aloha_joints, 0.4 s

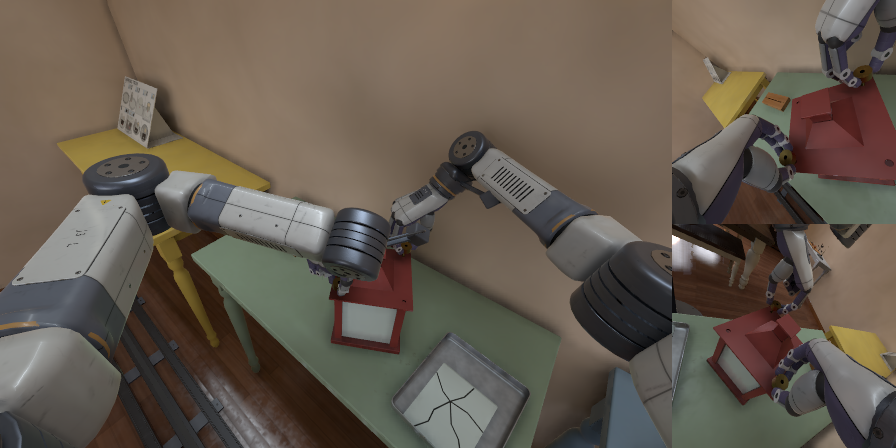R joints 86 -1 -80 35 117 -89 -84, 615 55 981, 0 0 -100, -50 87 0, 15, tips 16 32 124, 24 63 126, 6 62 124, -10 43 56, -22 41 51. L joints 90 38 -92 127 59 -110 124, 465 156 979, 0 0 -100, -77 -64 0, 16, tips 14 -32 124, 24 -63 125, 7 -63 125, -10 -43 55, -22 -41 50. Torso joints 686. Base. Camera 130 31 1409, 73 28 -62, 36 -93 0
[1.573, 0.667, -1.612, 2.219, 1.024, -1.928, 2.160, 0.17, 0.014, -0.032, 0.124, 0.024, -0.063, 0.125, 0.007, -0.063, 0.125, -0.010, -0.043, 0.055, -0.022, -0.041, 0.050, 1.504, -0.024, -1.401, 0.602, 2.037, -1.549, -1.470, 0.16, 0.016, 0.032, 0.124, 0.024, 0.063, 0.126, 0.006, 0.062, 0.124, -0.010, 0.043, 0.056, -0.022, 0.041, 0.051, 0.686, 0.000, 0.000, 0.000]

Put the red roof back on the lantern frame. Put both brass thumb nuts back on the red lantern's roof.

[1.626, 0.663, -1.692, 2.216, 1.041, -1.873, 2.193, 0.01, 0.015, -0.047, 0.119, 0.022, -0.054, 0.122, 0.006, -0.055, 0.122, -0.010, -0.042, 0.056, -0.022, -0.041, 0.050, 1.493, -0.027, -1.404, 0.596, 2.033, -1.542, -1.480, 0.00, 0.018, 0.055, 0.115, 0.021, 0.048, 0.120, 0.005, 0.052, 0.120, -0.010, 0.043, 0.056, -0.021, 0.041, 0.051, 0.684, 0.000, 0.000, 0.000]
